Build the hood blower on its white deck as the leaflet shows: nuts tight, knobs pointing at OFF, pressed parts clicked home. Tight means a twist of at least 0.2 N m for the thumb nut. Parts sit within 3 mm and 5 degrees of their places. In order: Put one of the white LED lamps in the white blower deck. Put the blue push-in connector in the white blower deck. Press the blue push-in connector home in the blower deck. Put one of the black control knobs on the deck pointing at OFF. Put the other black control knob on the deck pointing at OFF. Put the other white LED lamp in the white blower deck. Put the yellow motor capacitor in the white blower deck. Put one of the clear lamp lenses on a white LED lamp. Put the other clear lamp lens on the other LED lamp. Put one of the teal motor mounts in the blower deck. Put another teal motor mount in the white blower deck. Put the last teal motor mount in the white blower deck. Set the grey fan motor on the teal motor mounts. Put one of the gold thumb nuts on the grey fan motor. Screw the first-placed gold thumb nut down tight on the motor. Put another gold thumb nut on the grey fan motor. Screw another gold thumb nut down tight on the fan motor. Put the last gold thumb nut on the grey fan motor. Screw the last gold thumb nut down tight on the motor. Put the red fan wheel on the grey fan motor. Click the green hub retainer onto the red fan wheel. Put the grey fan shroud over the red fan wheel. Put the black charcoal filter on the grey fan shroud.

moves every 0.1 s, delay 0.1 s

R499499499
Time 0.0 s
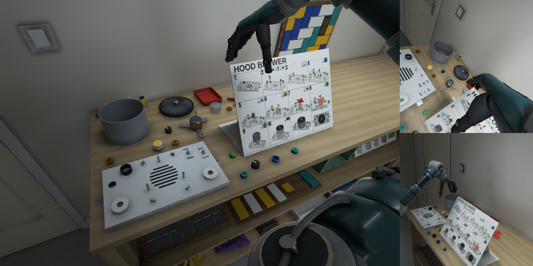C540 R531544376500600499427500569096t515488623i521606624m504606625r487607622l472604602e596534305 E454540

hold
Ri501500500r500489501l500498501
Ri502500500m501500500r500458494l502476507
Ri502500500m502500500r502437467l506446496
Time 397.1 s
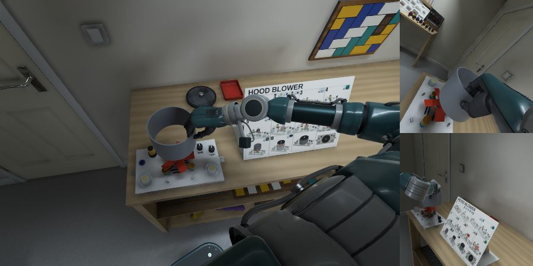C556 R496630336464593505408463511000t516539624i522555625m505551624r488551622l473561609e605568300 E470555

R501499480500498500500
R499499489
Rt499521491m500497498r501495498l501498499
hold
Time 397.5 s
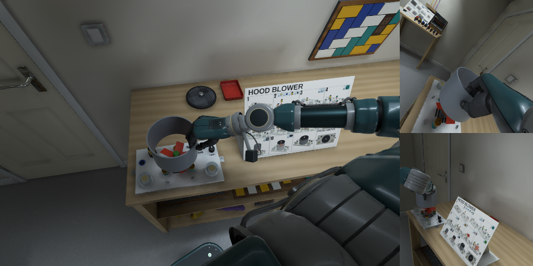C556 R497630328463593504407463508000t516539624i522555625m505551624r488551622l473561609e606560300 E470555

R497500499500500501500
Rl500501500
hold
hold
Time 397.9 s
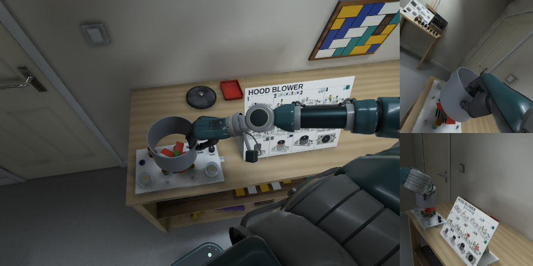C556 R497630328463593504408463508000t516539624i522555625m505551624r488551622l474560609e606561300 E470555

R497499498
R497506500
R496519502
R496529502500500500500
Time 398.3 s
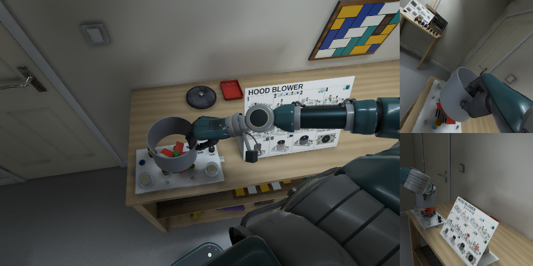C556 R497631328463593504408463508000t516539624i522555625m505551624r488551622l473561609e606562300 E470555

R497531501
R498527499
R498521498
R499513498
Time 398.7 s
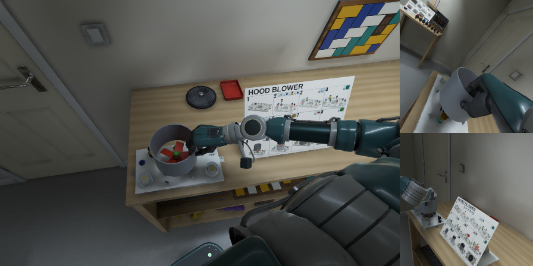C556 R496644329463593503407463508000t516539624i522555625m505551624r488551622l473561609e605577296 E470555

R499505499
R499500499
hold
hold
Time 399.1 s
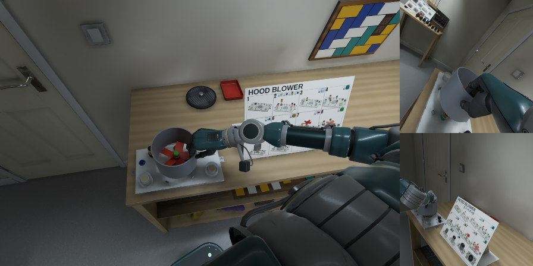C556 R497648329463593503407463508000t516539624i522555625m505551624r488551622l473561609e604580295 E470555

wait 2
R498500498
hold
R498499499t498520492m500497499l501500500
hold
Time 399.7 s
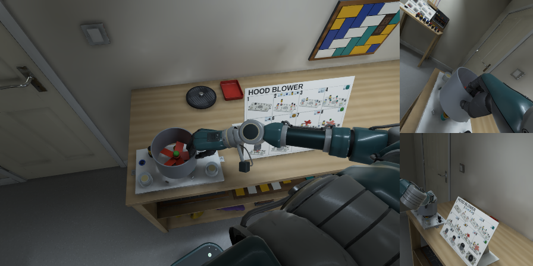C556 R496648329463593503407463508000t516539624i522555625m505551624r488551622l473561609e604580295 E470555

hold
R498499498l499501500
R498500498t498519493i498487495m500498499
R499501498t498518493i498488495
R500502498t498517493
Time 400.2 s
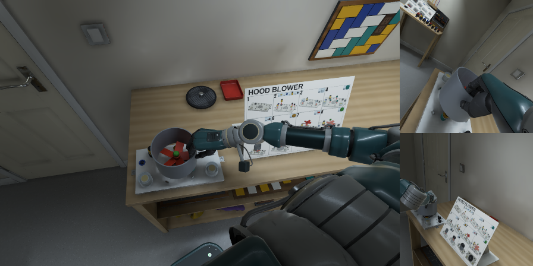C556 R496648329463593503407463508000t516539624i521554625m505551624r488551622l473562609e604581295 E470555

R500502498
R499503498t499516494r500496498
R499504498
R499505498i500489495
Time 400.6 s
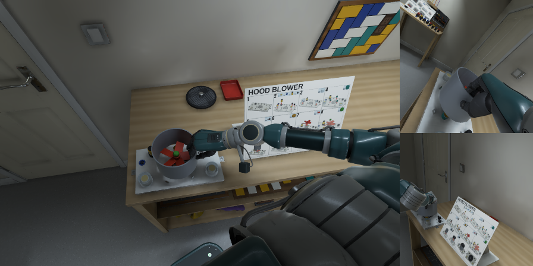C556 R497649329463593503407463508000t515539624i520554625m505551624r488551622l473562609e604582294 E470555

R499505499
R498505499i500489496
R498505498
R499504498
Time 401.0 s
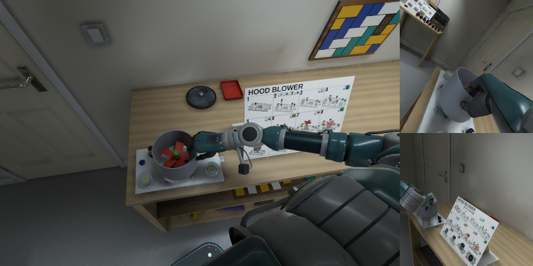C556 R497652329463593503407463508000t515538624i521555625m505551624r487551622l473562609e603584294 E470555

R499504498
R499504499
R499505499
R499505499
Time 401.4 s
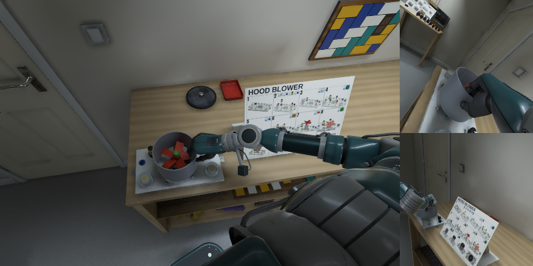C556 R497654329463593503407463508000t515538624i521554625m505551624r487551622l473562609e603586293 E470555

R499505498
R499504498
R499504498
R499504499
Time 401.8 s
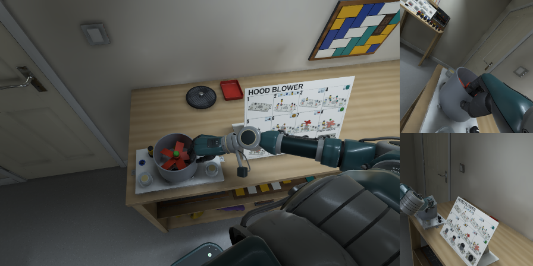C556 R497657329463593503407463508000t515538624i521554625m505551624r487551622l473562609e602588292 E470555

R499504499
R498502499
R499499499
hold
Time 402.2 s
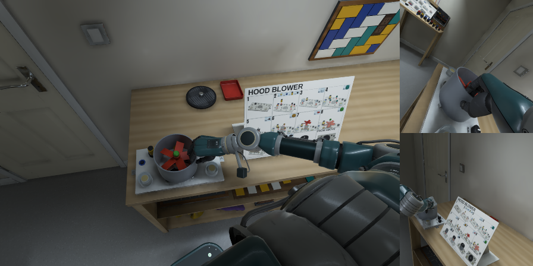C556 R497658329463593503407463508000t515538624i521554625m505551624r487551622l473562609e602590291 E470555

hold
R499499498
hold
hold
Rt499515495i499490496m500499500
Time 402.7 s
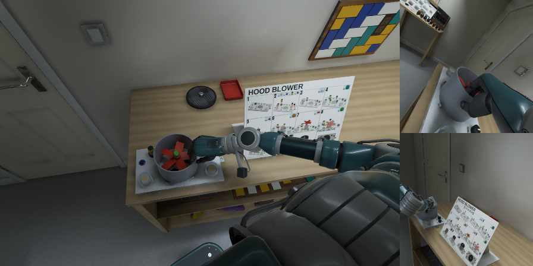C556 R497658329463593503407463508000t515538624i521554625m505551624r487551622l473562609e602590291 E470555

R498500498t499507498i499495498r500498499
Rt500499500i500501500m500500499r500501500
Rm500501500l500501500
Rt500498500i500501500m500502500r500502500l500502500
Rt500498500i500502500m500503500r500502500l500503500
Rt500497500i500503500m500504500r500503500l500504500
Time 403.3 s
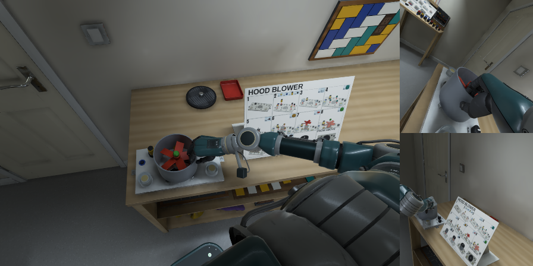C556 R497658329463593503407463508003t515536624i521556626m504553624r487553622l472563609e602590291 E470555

Rt500491500i500510500m500511501r501509499l500509500
R499499499t500492500m500510501
Rt500495500i500506500m500508501r500510499l500504500
Rr500506500l500499500
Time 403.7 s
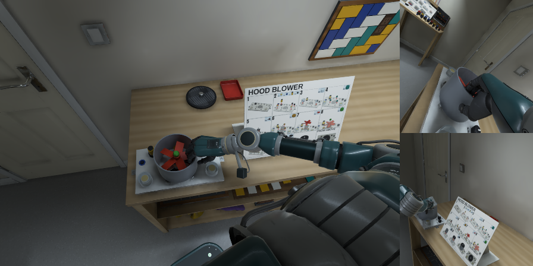C556 R497658329463593503407463508019t515529624i521564626m504562625r488561621l472571609e602590291 E470555

Rl500496500
hold
hold
R499498499
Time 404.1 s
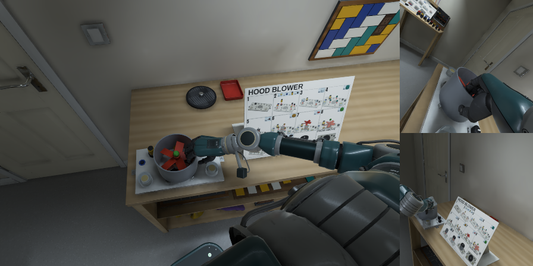C556 R497658329463593503408463508023t515528624i521566626m504566625r488566621l472569609e602590291 E470555

R499489498
R499479498
R499475498
R498476498
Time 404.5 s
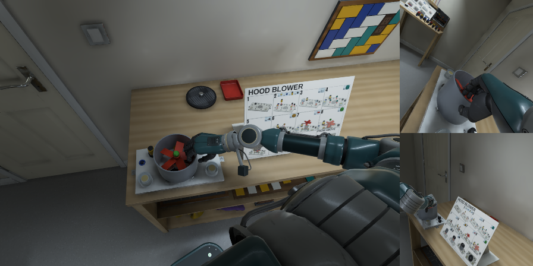C556 R497653329463593503408463508023t515528624i521566626m504566625r488566621l472568609e603586292 E470555

R498480498
R498484498
R499491498
hold
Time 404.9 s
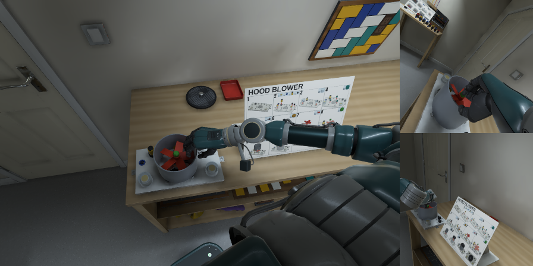C556 R496645329463593504408463508023t515528624i521566626m504566625r488566621l472568609e605579295 E470555

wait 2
Rt500499500i500502500m500501500
Rt499491502i500512502m500507501r500495498l501499500
Rt499477502i501523502m500520502r501482485l504487495
Rt500467499i502532499m501532501r502472464l507473479
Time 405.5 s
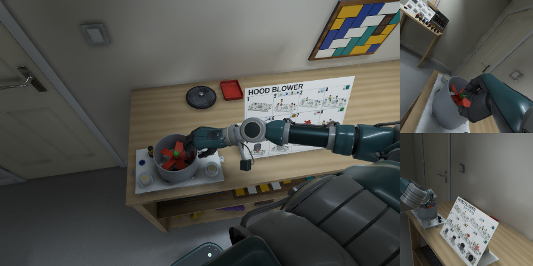C556 R497645328463593503408463508024t515527624i521567626m504566626r488566621l472568609e605578295 E470555

Rt501470497i502528497m502532499r502480454l506472460
Rm502521498r501493466l503486459
Rt500491498r500501481l500498476
Rm500503499r500500495l500502490
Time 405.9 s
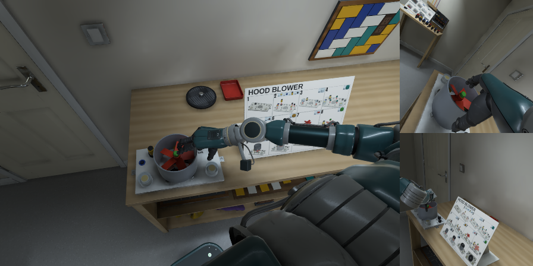C556 R497645329463593503408463508096t515490624i523604625m506603626r490539574l479537571e605578295 E470555

Rr500500498l500501497
R497499508500503499500t500505501i500491501m500495499r500501498l500500497
R494498524500509498500t500511501i500485501m500489500
R492497537500514497500t500512501i500486501m500488500
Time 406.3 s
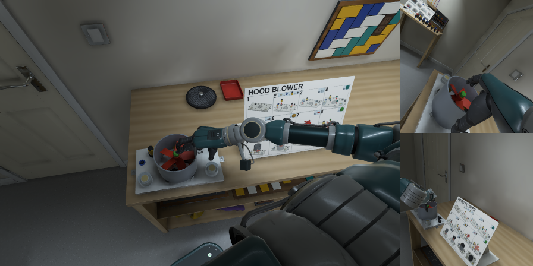C556 R496645330463593504408463510096t515489623i523603625m506605625r490540568l479539560e604578296 E470555

R491496544499517496500t500513500i500488500m500487500r500500499
R491495545499518496500t500512500i500488500m500488500
R492495544499519496500t500513500i500489500m500488500
R493495542499520496500t500513500i500488500m500488500
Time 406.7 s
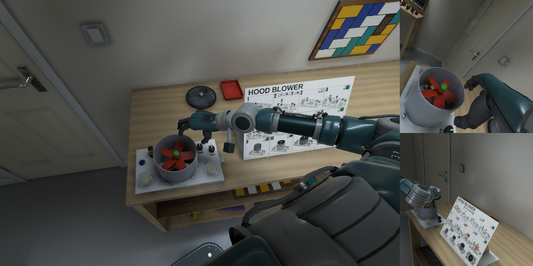C556 R493643348470595510410468531066t515505624i523585625m506589625r490540566l478539559e599583301 E470555

R493495541499520497500t500511500i500490500m500488500
R493496540499519497500t500510500i500495500m500490500
R493496540498519497500t500502500i500497500m500495500
R493496539498519497500t500502500m500497500
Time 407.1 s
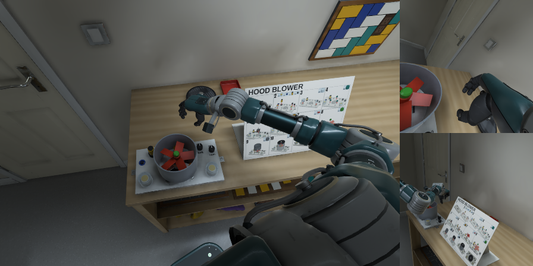C556 R490642366478596515421474555039t515519624i523572625m506574625r490540566l478539559e590596303 E470555

R494496538498519497500i500498500
R494497538498519497500t500508499i500495499m500496499r500500498l500500499
R493497538497519497500t500501500i500499500m500499500r501500500l501500500
R493497538497519497500t500501500i500501500m500501500r500500501
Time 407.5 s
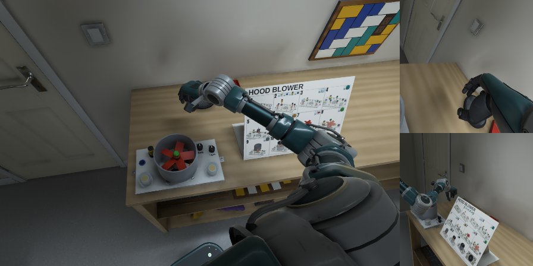C556 R488641384487598516438479576033t515522624i523570625m506570625r490540566l478539559e575605308 E470555

R493496538497519498500r500500501l500500501
R494497539497518498500
R495497540497518498500
R499497540497518498500
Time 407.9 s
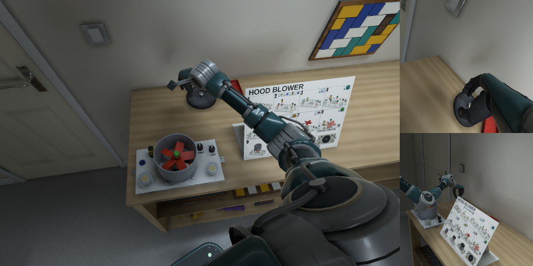C556 R485640401494599513460485591032t515523624i523571625m506571625r490540566l479539560e558607315 E470555

R504496540497519499500
R513497538497519499500
R523497534497518499500
R531498525497516500500
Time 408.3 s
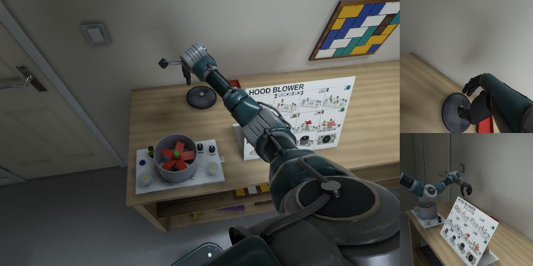C556 R487638418499600509486491599033t515523624i523571625m506571625r490540566l478539560e542601323 E470555

R533499515497513500500
R530500506498510500500
R522499502499508500500
R513499500
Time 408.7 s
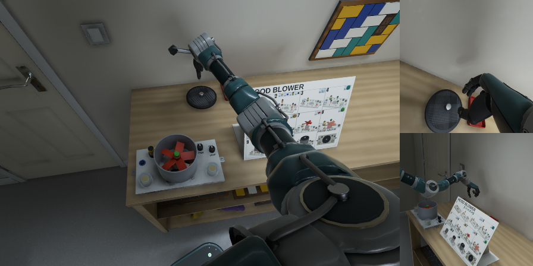C556 R500638426500600505506495600033t515523624i523571625m506571625r490540566l478539560e540596326 E470555

R505499499500502499500
hold
hold
R500499498
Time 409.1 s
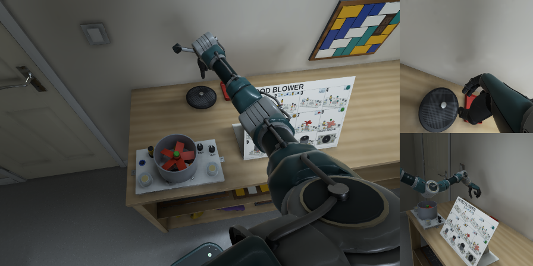C556 R503638427501600504511496599033t515523624i523571625m506571625r490540566l478539560e540596327 E470555

hold
hold
R501499498
hold
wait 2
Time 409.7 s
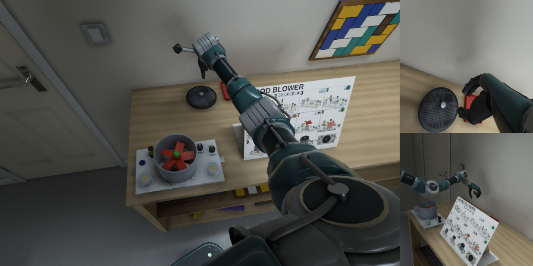C556 R504638427501600504510496599033t515523624i523571625m506571625r490540566l478539560e541596327 E470555

R500501498
R500507498e500505502
R500516498e500514502
R500522498e498521501
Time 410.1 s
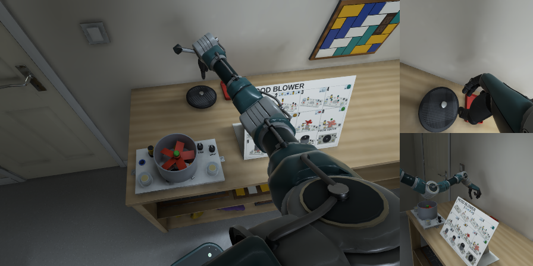C556 R504639427501600504511496599033t515523624i523571625m506571625r490540566l478539560e541595327 E470555

R499525498e497522500
R499523498e497520501
R499520498e498519501
R500518498e498519501
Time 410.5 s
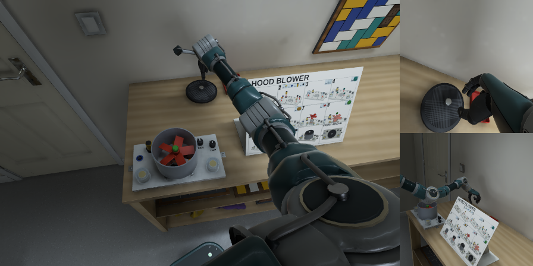C556 R504640427501600504511496599033t515523624i523571625m506571625r490540566l478539560e541595327 E470555

R500514498e499518502
R500507498e499512502
hold
hold
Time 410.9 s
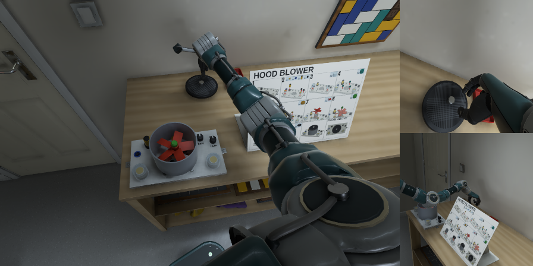C556 R504638427501600504510496599033t515523624i523571625m506571625r490540566l478539560e541596327 E470556

hold
hold
R496512502
R494523505500500501500
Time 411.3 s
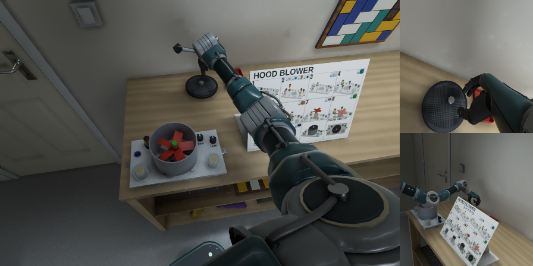C556 R504638427501600504511496599033t515523624i523571625m506571625r490540566l478539560e541596327 E470555

R493528506500499501500
R495527504
R497524501
R498519499
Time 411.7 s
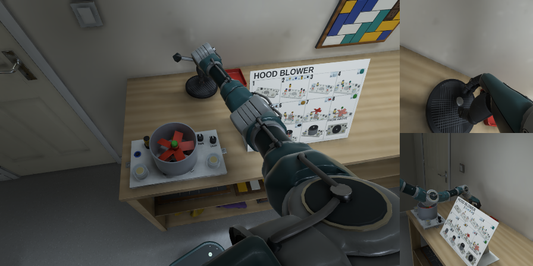C556 R502651430500600504510496599033t515523624i523571625m506571625r490540566l478539560e535595327 E470555

R500513498
R500509497
R500504497
R500501498
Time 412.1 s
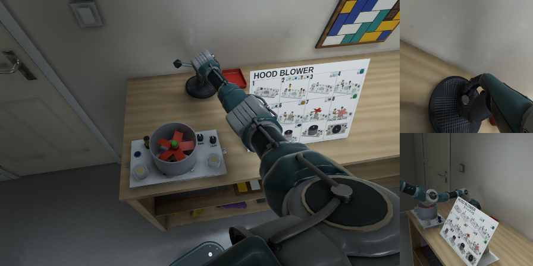C556 R501656430500600504510496599032t515523624i523571625m506571625r490540566l478539560e532596327 E470555

Rt500499500
Rt500506500i500495500m500495500
Rt500511500i500489500m500489500
Rt500512500i500489500m500489500
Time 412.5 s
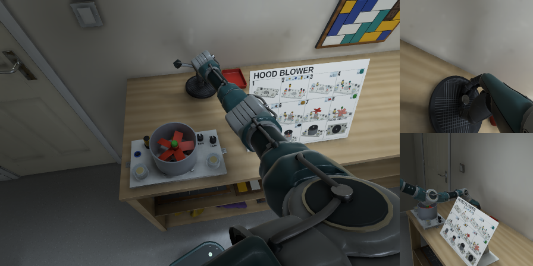C556 R501656430500600504510496599028t515525624i523568625m506569625r490540566l478539560e532596327 E470555

Rt500505499i500498499m500498499r500500499l501500499
Rt501509497i499496498m500498498r500500497l501501498
Rt502515494i499494497m500496497l501500497
Ri499492498m500494498r500500497
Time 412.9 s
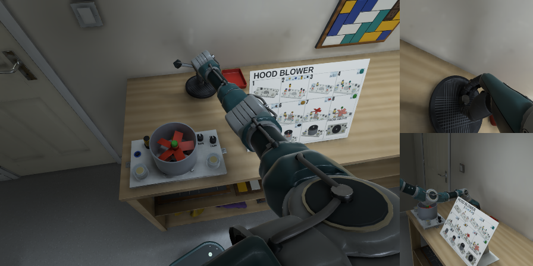C556 R501656430500600504510496599017t515531624i524564625m506563624r490540565l479539558e532596327 E470555

Rt501514496i499491498m500493498r500500497l500500498
Rr500500497l501500498
Rr500500497l501501498
Rr500500497l500501498
R499491496500499500500
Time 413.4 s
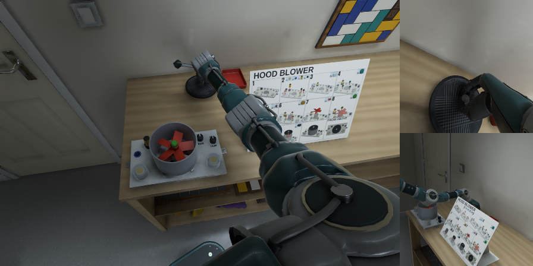C556 R501656430500600504510496599016t515532624i524563625m507562625r490540561l479539555e532596327 E470555

R497476494500497500500r500501497l500500498
R493463488500494500500
R488458478500491500500i498492497l500501498
R483460469500488500500
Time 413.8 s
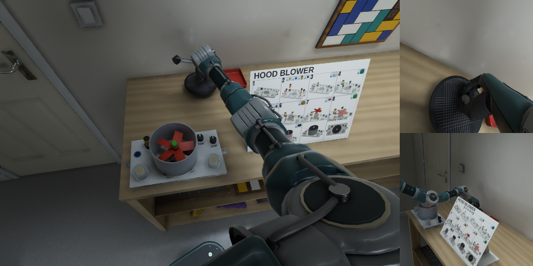C556 R500648428500600504505496600016t515532624i524563625m507562625r491541558l479540553e537597326 E470555

R480462466500487500500t502515495r499501499e522504495
R479464465500486500500
R480466463500485500500
R481469460499485501500r500502499l500501499
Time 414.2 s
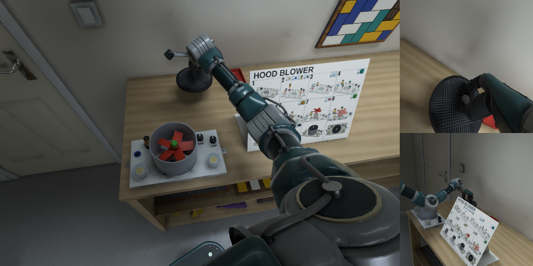C556 R492633415499600505487495599016t515532624i523563625m507562625r490541556l478541552e547600323 E470555

R483474456499485500500
R485479453499484500500
R487485450499484500500
R490491449500484500500
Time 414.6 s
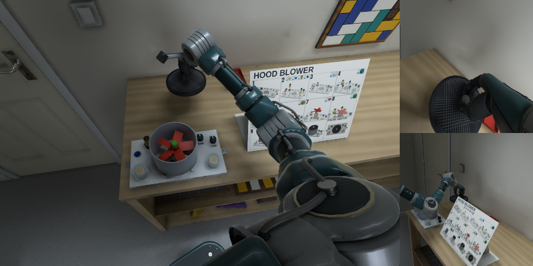C556 R485622397498600504466495594016t515532624i523563625m507562625r490543556l478542551e554602321 E470555

R492496448500484500500
R494500447499484500500
R495502447499484500500
R495503447499485500500
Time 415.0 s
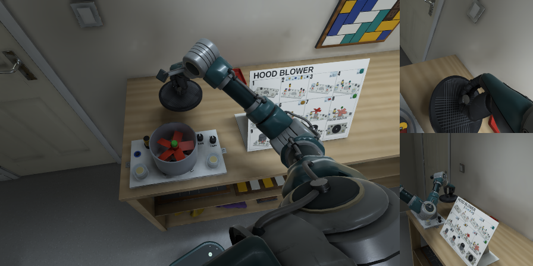C556 R482620376497600504445495583016t515532624i523563625m507562625r490543556l478542551e563605315 E470555

R495503447499486500500
R495503449499486500500
R495502452500487500500
R496502457500490501500
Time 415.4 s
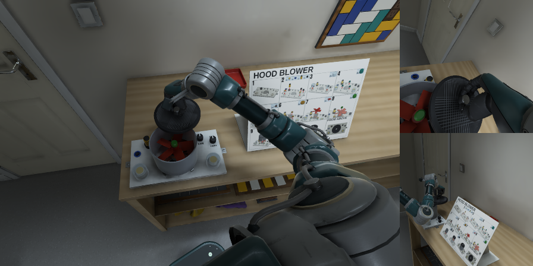C556 R481621354497600503429496570016t515532624i523563625m507562625r490543556l478542551e571607309 E470555

R496502463499492500500
R497502471499494500500
R498501479499495500500
R499500487
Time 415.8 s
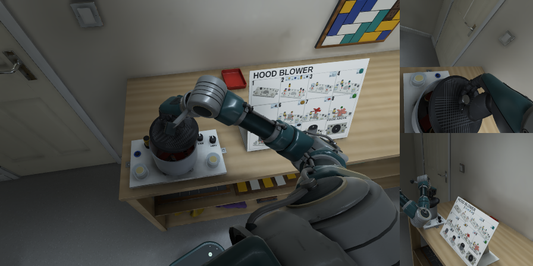C556 R479622339496600502421496561016t515532624i523563625m507562625r490543556l478542551e574608306 E470555

R499499494500499500500
hold
hold
hold
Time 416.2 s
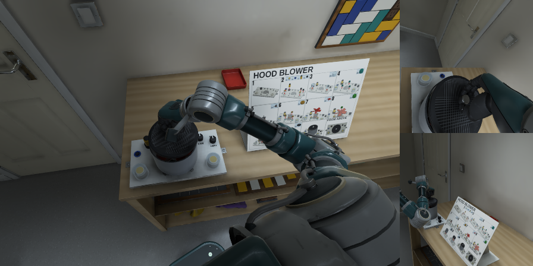C556 R479622336496600501419496559016t515532624i523563625m507562625r490543556l478542551e575608305 E470555

hold
hold
R499500499
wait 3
R499500498
R498501497
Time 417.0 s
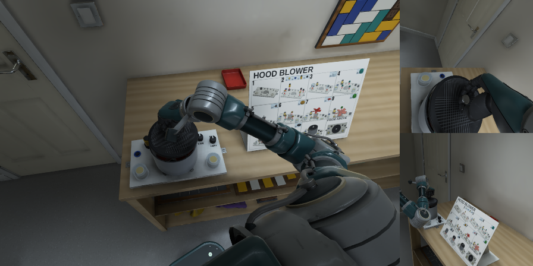C556 R479622336496600501419496559016t515532624i523563625m507562625r490543556l478542551e575608305 E470555

R497502496
R497503496
R498503496
R499504497
